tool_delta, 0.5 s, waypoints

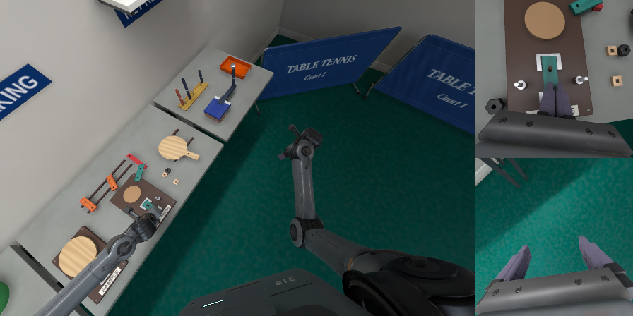R 268 770 334, -13 98 14, 81 2 58, 94. L -416 821 44, -33 87 38, 71 -3 70, 7. Base. Camera 865, 0 93 36, 100 0 0

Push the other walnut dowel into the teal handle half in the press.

R499501500500500500500 L499500501500500500517 B500500500
